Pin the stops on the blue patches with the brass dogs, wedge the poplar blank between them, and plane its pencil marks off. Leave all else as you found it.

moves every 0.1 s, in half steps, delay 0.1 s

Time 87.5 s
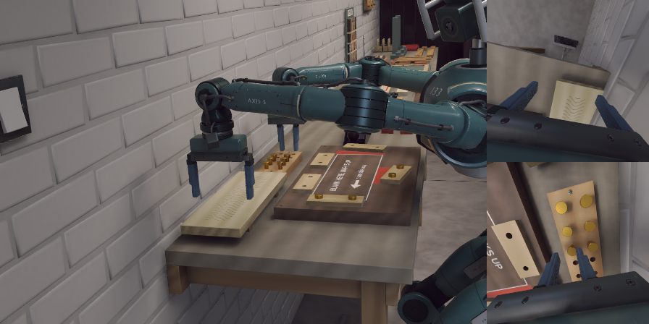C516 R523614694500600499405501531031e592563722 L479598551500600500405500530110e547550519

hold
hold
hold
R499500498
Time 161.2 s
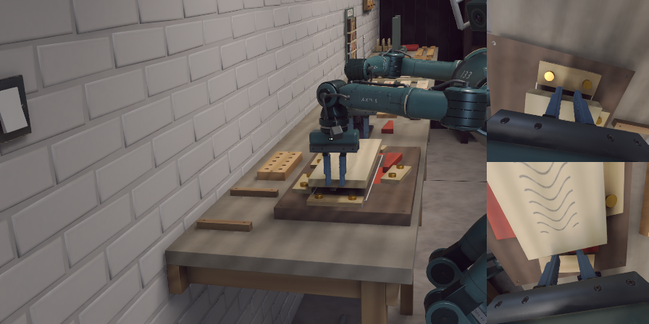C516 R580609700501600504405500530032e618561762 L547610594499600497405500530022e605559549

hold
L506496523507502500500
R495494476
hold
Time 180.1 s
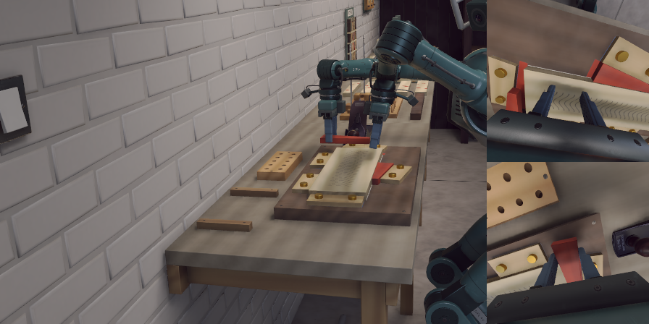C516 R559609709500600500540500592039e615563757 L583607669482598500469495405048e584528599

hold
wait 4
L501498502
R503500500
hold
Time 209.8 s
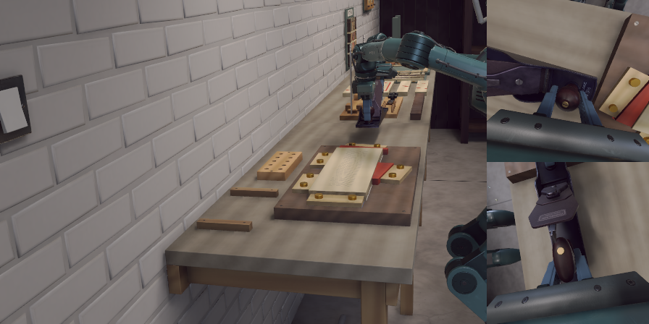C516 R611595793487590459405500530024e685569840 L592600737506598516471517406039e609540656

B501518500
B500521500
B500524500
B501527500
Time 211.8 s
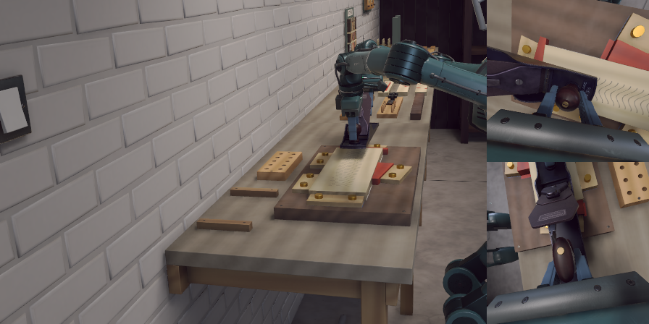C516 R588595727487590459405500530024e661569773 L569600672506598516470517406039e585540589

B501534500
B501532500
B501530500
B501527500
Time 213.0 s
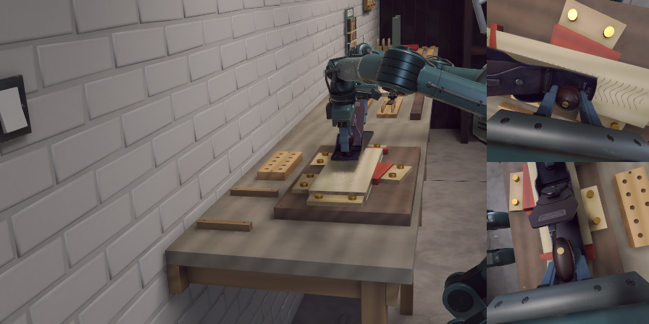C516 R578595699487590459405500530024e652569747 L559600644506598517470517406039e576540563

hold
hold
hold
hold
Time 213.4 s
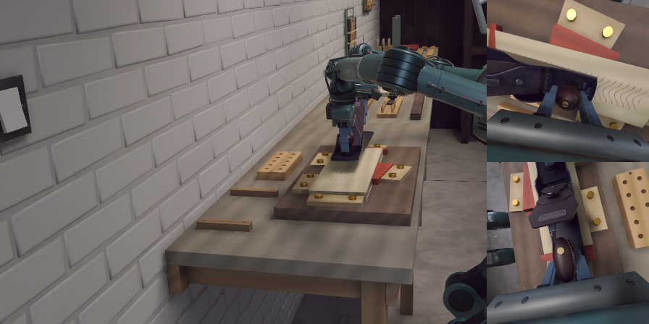C516 R578595700487590459405500530024e652569747 L559600644506598516470517406039e576540563

R514494492504500499500 L514502488503500498500
R523500484506500498500 L523516481505500497500
R524506483 L524522478505498497500
R516506488504500499500 L517516486
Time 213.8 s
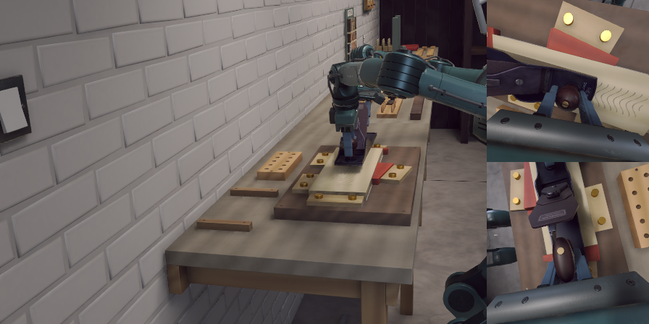C516 R581598697488592462405500530024e653569748 L562604642507598519471521407039e576542559

R510506497 L510514493
R507506500500500500500 L505510497
R503500500
L500496497498500501500
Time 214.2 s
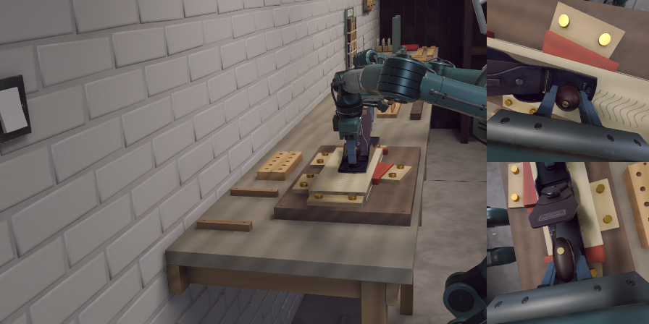C516 R582600696488592463405499530024e654570748 L563607641507598520471522407039e575544558

R503494500 L500496497
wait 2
R509488523 L509492520500500500500
R519482551500500497500 L518488546
R527474584 L528484581502500499500e500490573
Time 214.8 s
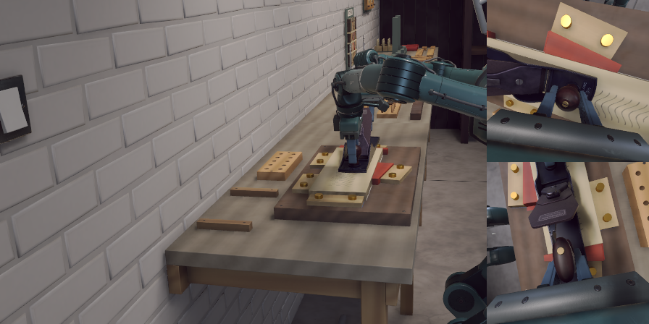C516 R583600701488592462404500530024e656570749 L565607646508598520471522407039e575543562

R533470602 L535480598e505490590
R536472609503502500500 L538480605e510494601
R538478613 L539484607e515500604
R539480614 L539488610e523504609
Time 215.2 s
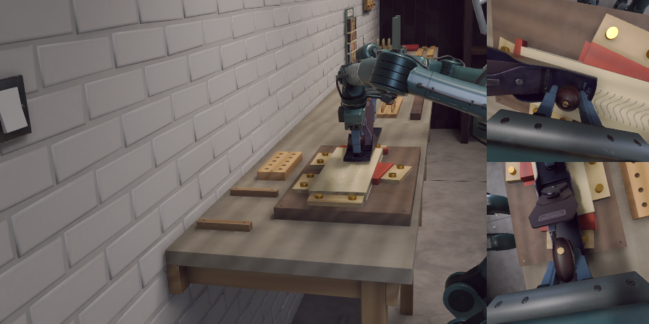C516 R590598723489592463404501529024e667570752 L572605668508597521472523407039e576543582

R537482611 L538490605e531508606
R533486595 L534492589e532512590
R525488573503502500500 L527498569503502500500e527512569
R514496541504502499500 L517510537504502499500e511514534
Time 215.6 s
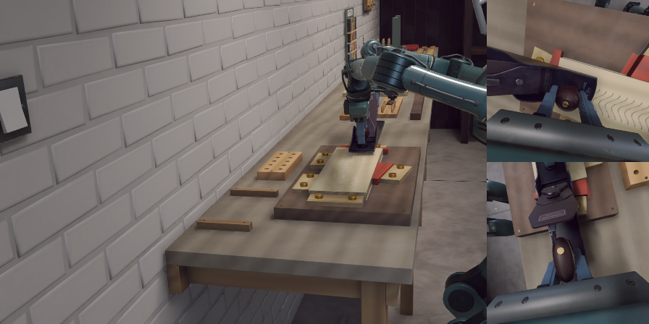C516 R597598743490593464404501529024e674569753 L578605688508597522472523407039e582546601

R503504508507502500500 L505522504506502498500e494514502
R485504454 L486518449e474502450
R471502403505504497500 L468518400e460496406
R452498353 L449518352e456492362
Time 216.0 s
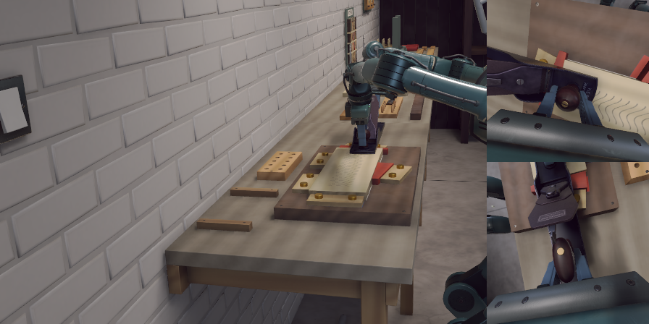C516 R595600736488593465404499530024e673570753 L576607681508597524471526408039e579546593

R444498327505502497500 L443518322499500498500e464494339
R439500306499500498500 L436516303496498501500e480498326
R438500299497500500500 L434516297493498500500e498506327
R440502300494500499500 L434514297491498501500e515514338
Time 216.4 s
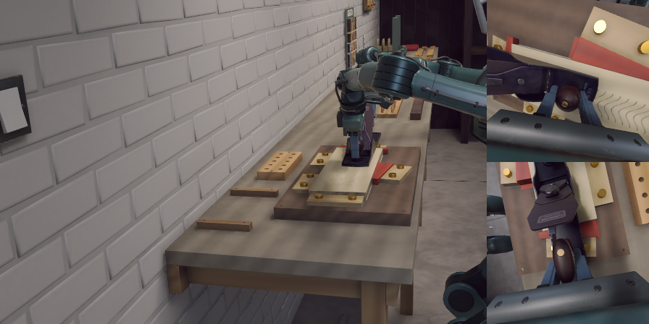C516 R583600701489593466405499530024e655570749 L565607646508596526470527408039e575544559

R442506304493500500500 L436512298488498501500e531514350
R441508302490500500500 L434510297487498502500e544518358
R443510302488500501500 L434508297487498502500e552524373
R442512301487500502500 L434504297487498502500e558528385
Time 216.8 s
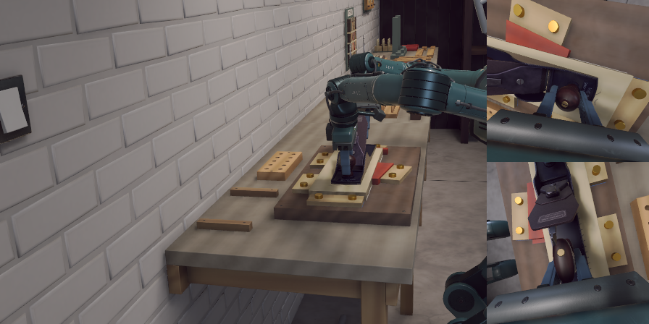C516 R571600664488593465405499530024e630568733 L553607609507597523470524408039e583549530

R445510308 L438500301487498502500e559526404
R454508334488498501500 L446496327e551520430
R465502371 L457490364e538512453
R482478422497500500500 L473474416496498501500e523504474
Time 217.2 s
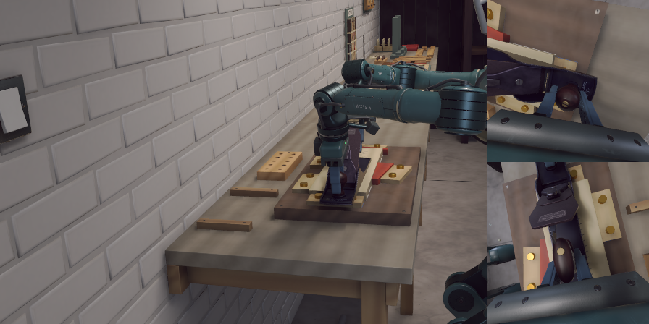C516 R561600631487591462405499531024e613566710 L543607576508598520470521407039e593553514

R495456469502498496500 L488460462503498500500e512494489
R506452501503498498500 L498460494
hold
hold
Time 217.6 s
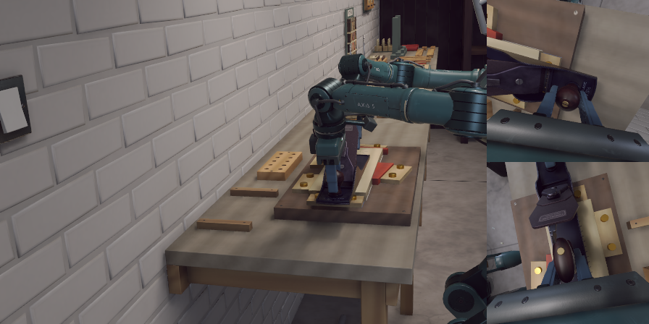C516 R560595627488592462405500531024e611563705 L542603572508597521470522407039e595553513

R504490502502498499500
hold
hold
R518488546 L512490541
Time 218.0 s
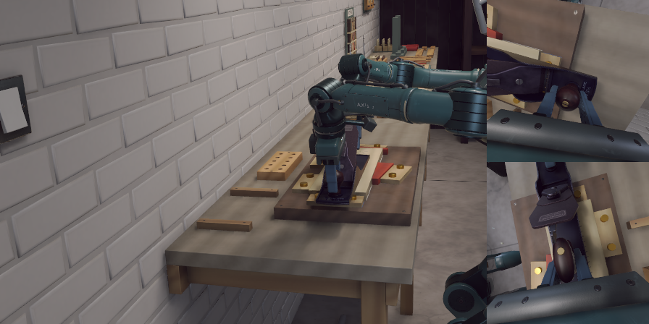C516 R559595627488592462405500531024e611563705 L541603572508597521470523407039e595553513

R529488592 L524492586
R537488628 L532490622
R538488633 L533492626e457472564
R539490634 L536494627500498500500e455470576
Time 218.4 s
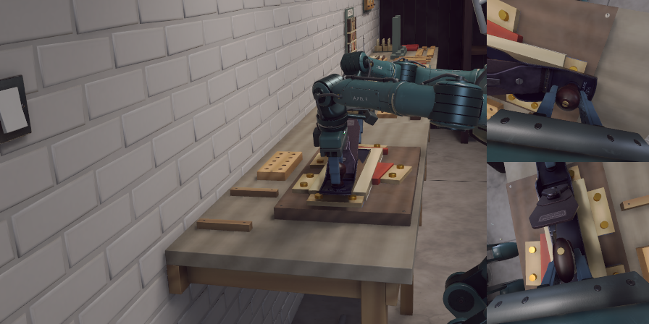C516 R566596652488592463405500531024e621566722 L548603597508597521471522407039e587549523

R539488634 L537494628e458472583
R539488634 L537492628500500500500e461474591
R539488634 L535494629e464478599
R536488634 L534492628e469480605
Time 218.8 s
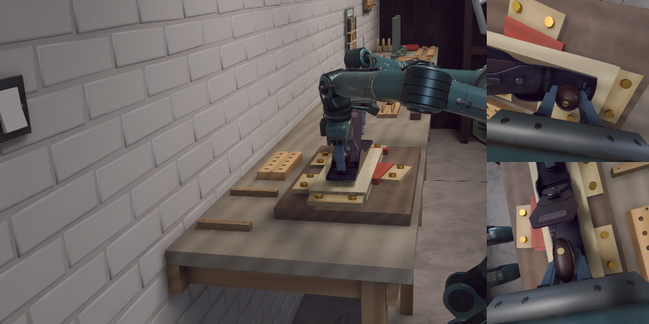C516 R572596676488592462405500530024e637568739 L554603621508597521472522407039e579544541

R536488634 L537494628e477484609
R536488634 L536494627e485488614
R536488634 L536494627e493492618
R534488635503500500500 L537492628500502500500e501496622
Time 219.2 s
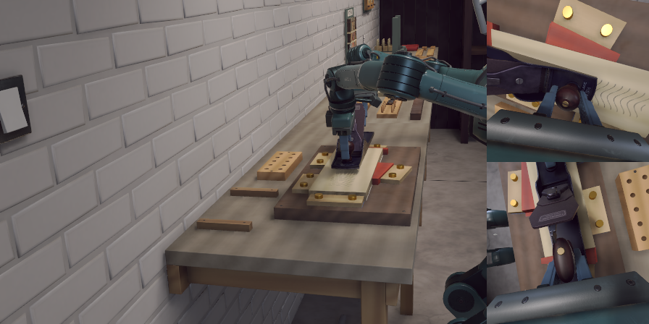C516 R579596704489592462405500530024e653570748 L560604649507597521472522407039e575542565

R535488632 L537494625e508504622
R535488632 L537494625e517512625
R534488631503502500500 L536494624e528516622
R533490626 L534496618e537522621
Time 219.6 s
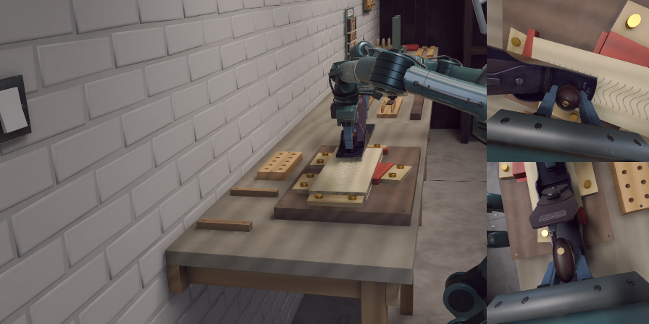C516 R586597731489592462404501529024e663570751 L567604677507597521473522406039e579544592

R530492611 L531500603502504499500e541524606
R520502569507504500500 L522514563504504499500e524524561
R507506520509504499500 L508524514506504498500e498520511
R486504456 L485520452504502499500e471504449
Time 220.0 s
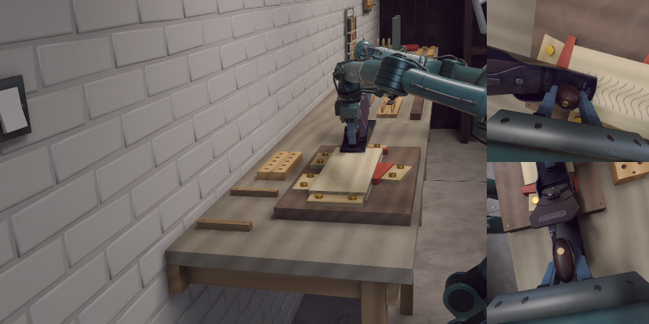C516 R591599747489593464404499529024e667570752 L572607692508597524472525407039e584549606

R468500403 L468520400e455492402
R450498354 L450520349e448488358
R441496324 L441520319e458490336
R439500306499500498500 L435518301494500499500e474494332
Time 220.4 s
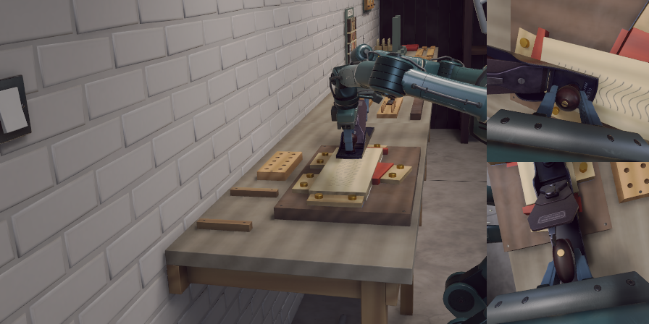C516 R583600723489593466405499530024e659571750 L564607668508596526471527408039e575545581

R437502300497500500500 L433516298491500501500e492500337
R440506300493502500500 L433516295488500501500e508506345
R441508302 L434514297487500502500e523508356
R441510302491500501500 L436512295487498502500e533516364
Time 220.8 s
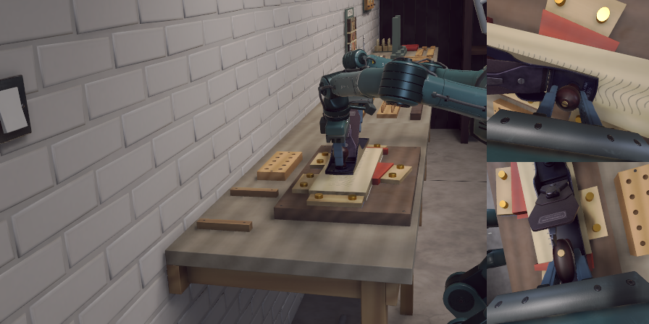C516 R569600681488593466405499530024e638570740 L550607626507597524470525408039e576546548

R440512300488500501500 L435510294487498502500e541518375
R441514299488500501500 L432506293487498502500e546520392
R444514307488500501500 L435502301487498502500e549520407
R454512334 L445498326e540514432
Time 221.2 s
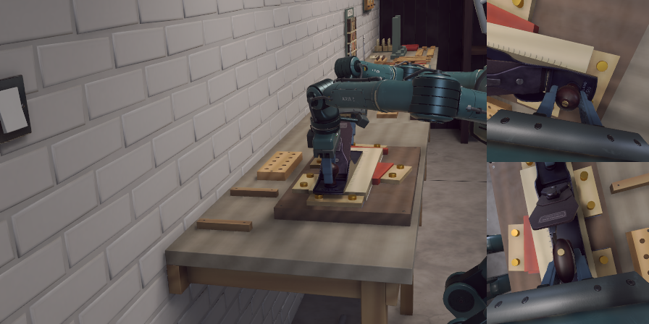C516 R558600648487592463405499530024e617568718 L540607593507598521470522407039e585551525

R466504369 L456492362e533508452
R483480421497500500500 L473476414496496501500e520502473
R496458466500500497500 L488462459502496499500e511496487
R504452499503498498500 L497460492e505492497
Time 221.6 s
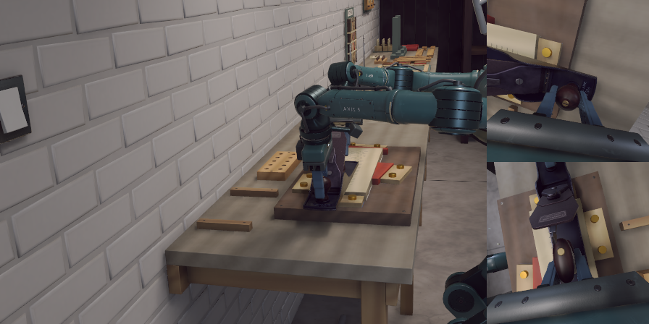C516 R552598628488592462405500531024e610565702 L534605574508598520471522407039e590552518

R508468504 L500474497501498502500e503494498
Le503498498
hold
R509486509 L501490502
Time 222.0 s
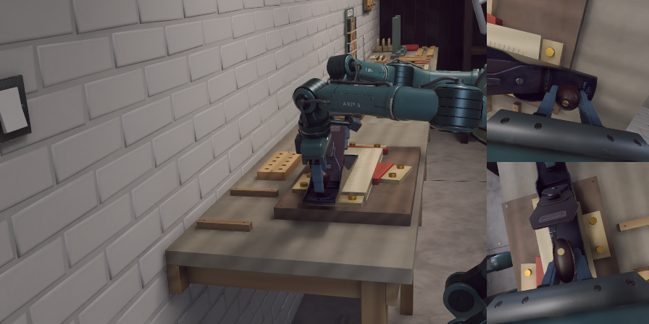C516 R552596629488592463405500531024e610564702 L534603574508597521471523407039e590552518

R509484540 L501486533
R508482577 L504486571
R510480611 L505482604e464478560
R511480627 L507482620e462474574
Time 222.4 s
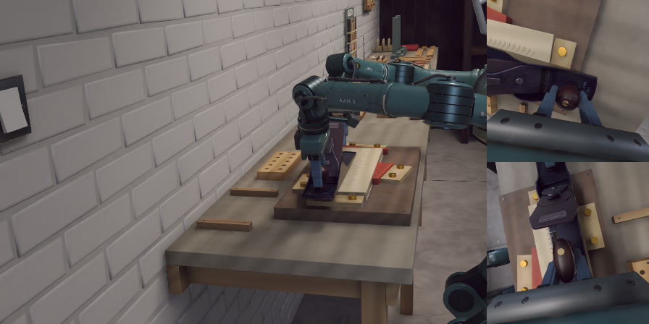C516 R552595642488592462405500530024e613564711 L534602588508597521471522407039e585550526

R511478630500500500500 L505480624e461476584
R509478631 L506482626e463478593
R509478631 L506482623e469480598
R509478631 L507482625498500501500e475484603
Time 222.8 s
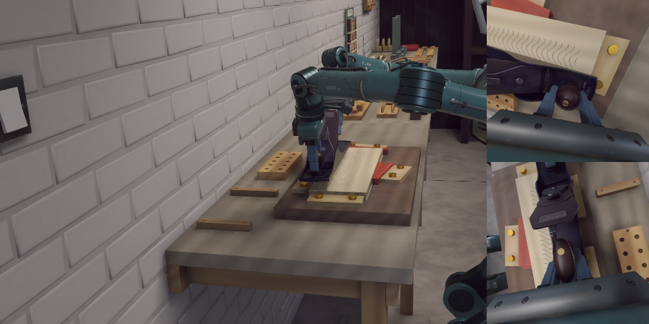C516 R553593669488592462405500530024e622566725 L535600614508598521471522407039e578545544

R509478631 L507482625e480490610
R507478627 L508480622e485494614
R508478615 L507482607e493498605
R507480596 L506484591e500500593
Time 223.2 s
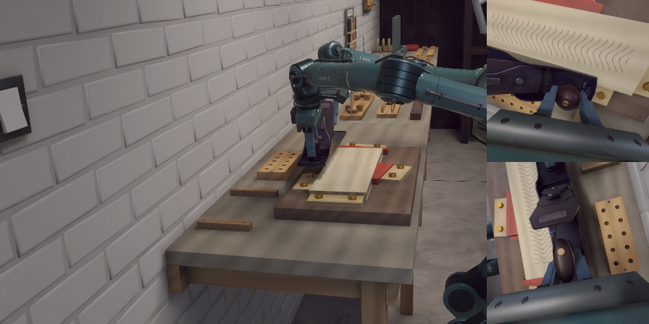C516 R555591698489592461404501529024e630566733 L536598643508598520472521406039e574545567

R506482557 L504486551e502500555
L503488515e502496523
Le501496502
R502486499
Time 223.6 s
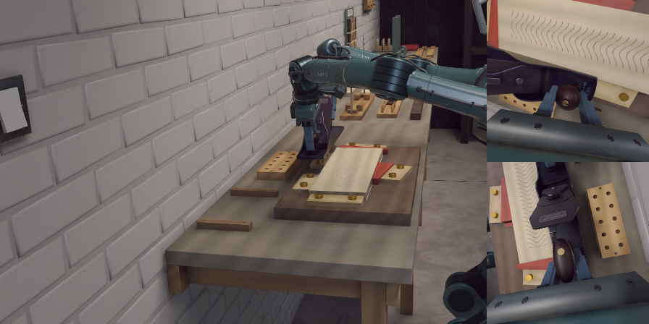C516 R555591702489592462404500529024e632565734 L536598647507598520472522407039e574545574

hold
L502490496
R503486500
hold
R507488500 L507492495
R530494501 L528498495
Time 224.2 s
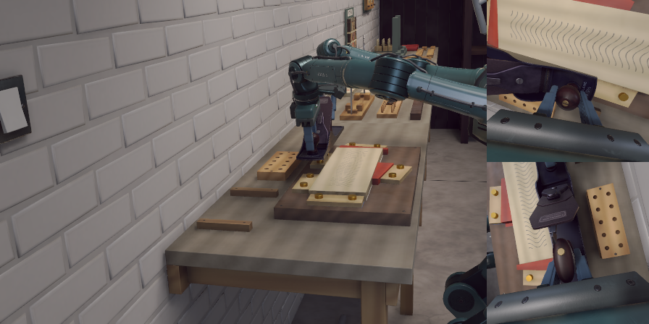C516 R555591702489592462404500529024e632565734 L536598647507598520472522407039e574545574

R556504500 L554506493
R577510502 L577512495e504482468
R582512501 L581514494e506480471
R574514501 L574518494e504488475
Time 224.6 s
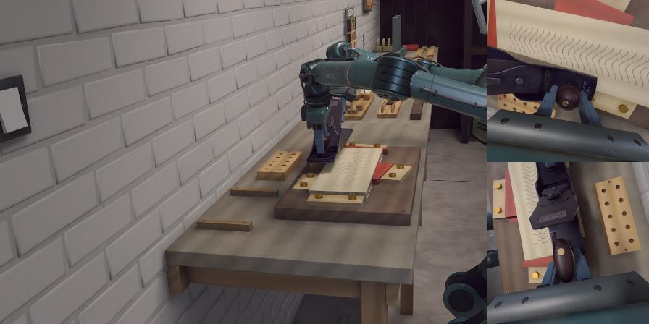C516 R568595702488592462404500530024e643569743 L549602647507598520472522407039e575543567

R559514500 L559520493e502496482
R533516499503502498500 L533526494502502499500e499502488
R512516496 L513528491
R498508484504500499500 L498518480502500499500
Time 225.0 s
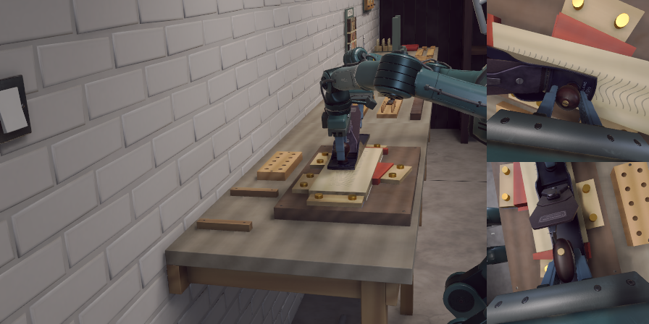C516 R576600702488592463405499530024e650572746 L557607647507597522471523407039e575543564

R494504470 L492518464
R488506459 L488518452
R488506455502500496500 L486518449
R488506455 L485518447496500498500
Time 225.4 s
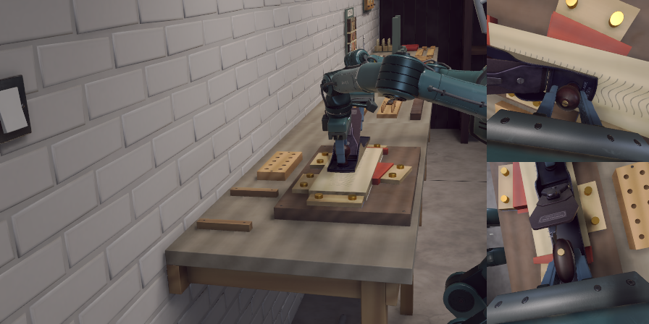C516 R574600697488592463405499530024e646572745 L556607643507597523472524407039e575544559

R486506453 L485518447
R486506453 L485518447e502506469
R489508456 L486518449494500499500e505502472
R492508469 L491518463e502506482
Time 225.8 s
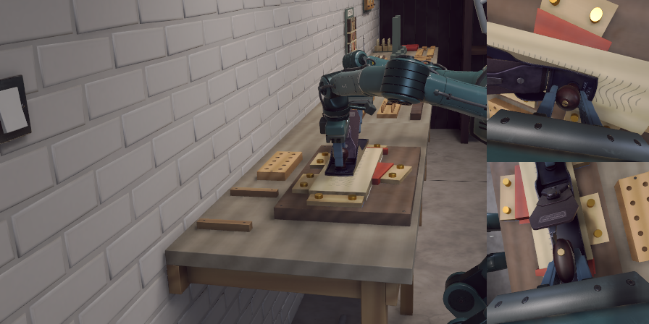C516 R572600690487592463405499530024e642572742 L553607635507597523471524407039e576544552

Le500506493
L497518485
hold
hold
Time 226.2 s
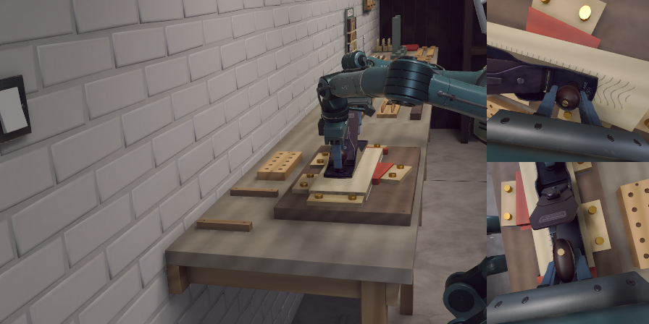C516 R571600687488592463405499530024e641572741 L553607632507597523471524407039e576544551

R502500499499500498500 L499506491493500500500
R504494502 L501496494
R503492505
L501494494
L501494494494500502500
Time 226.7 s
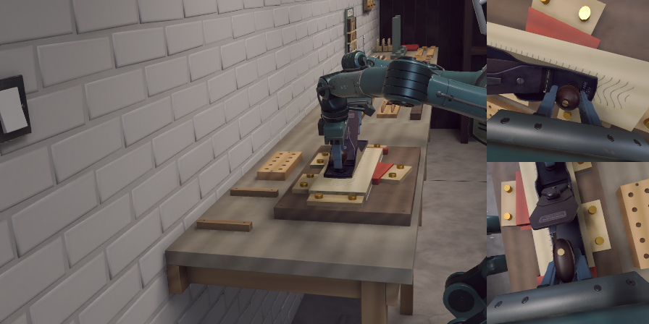C516 R571600687488592463404499530024e641572742 L553607632507597522472523407039e576544551

hold
R503500500497502500540
R503500500497502500540 L499496496
R504504502499500498540
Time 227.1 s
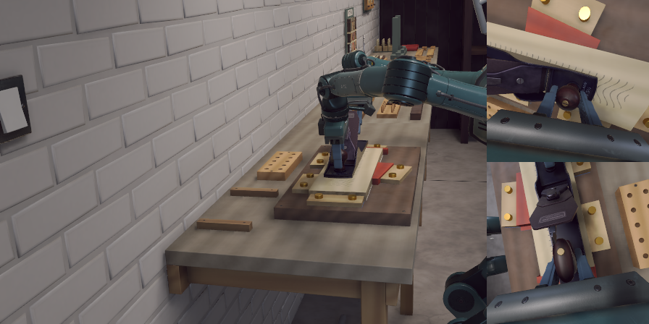C516 R571600687487591462405499530041e641572742 L553607632507597522472523407039e576544552

R503506500500500497540
R502504499500500497540
R502502499499500498540
R502500499500500500540
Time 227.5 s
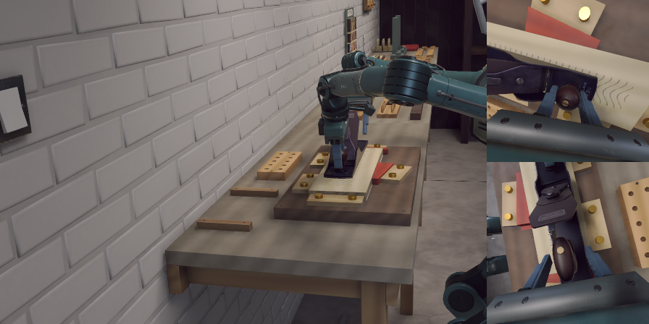C516 R571600687488592462405500530072e641572742 L553607632507597522472523407039e576544552

R500500500500500500538
R500500500
hold
hold
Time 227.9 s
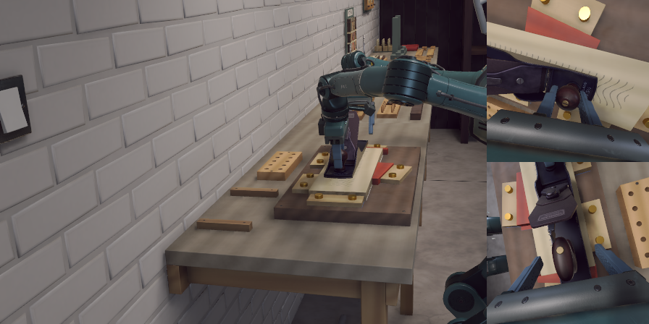C516 R571600688488592462405500530108e641572742 L553607632507597522472523407039e576544552

R502500499
R501496502
R504470512e505480504 Le501496504
R507438524
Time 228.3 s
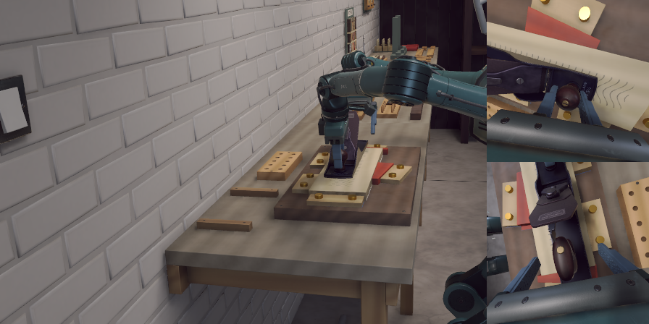C516 R572598688488592462405500530110e642570742 L553607632507597522472523407039e576544552

R510408535501500502500
R515398536498504501500
R536420506488522504500
R558458468477542506500
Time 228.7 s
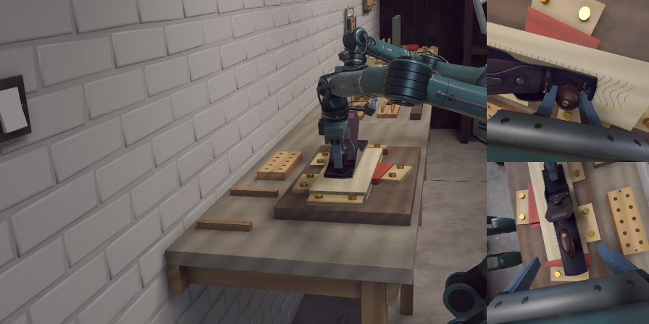C516 R576580693484590460407500536110e645563744 L553607632507597522472523407039e576544552

R572488439470556509500
R574502425464562511500
R566512424461564511500
R548518429461564511500
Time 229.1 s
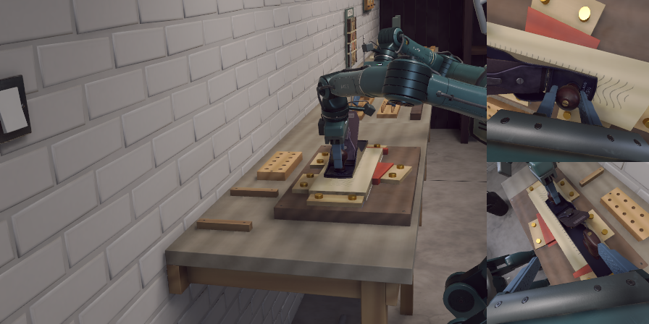C516 R591580678455575452435508575110e664567751 L553607632507597522472523407039e576544552

R513526439461564511500
R483530451463564509500
R459536460461564508500e468516496
R447538464463562509500 Le501490509
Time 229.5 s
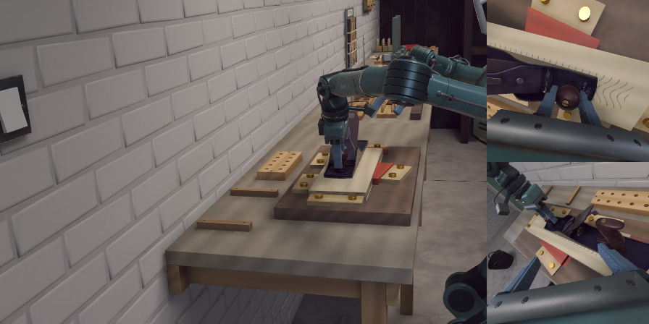C516 R586587669429559461473528592110e666570752 L553607632507597522472523407039e576544552

R448536471465556510500
R454528476470548509500
R472516488482530505500
hold
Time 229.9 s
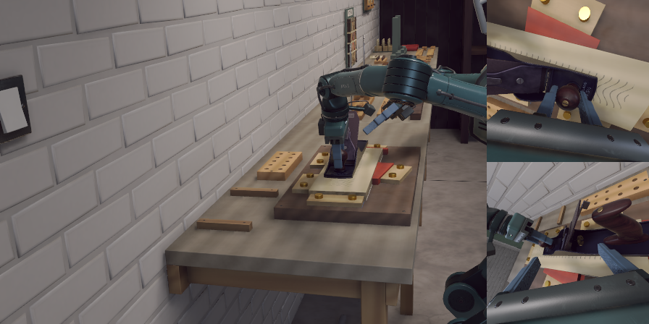C516 R578592665417549474497543590110e653578747 L553607632507597521472523407039e576543552

hold
hold
hold
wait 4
R484506487 L499498496
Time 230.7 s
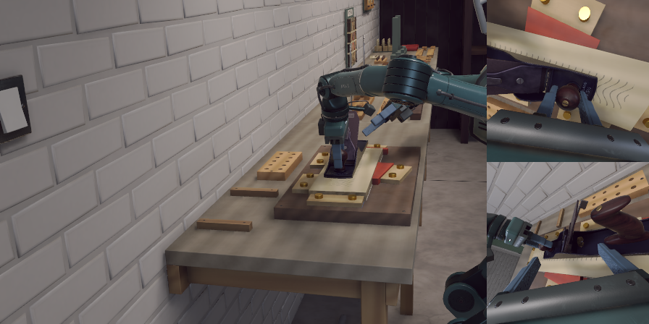C516 R578592665417549474497543590110e652578747 L553607632507597521472523407039e576543552

R467510474 L499500496
R459514466
R460514464
R469514463
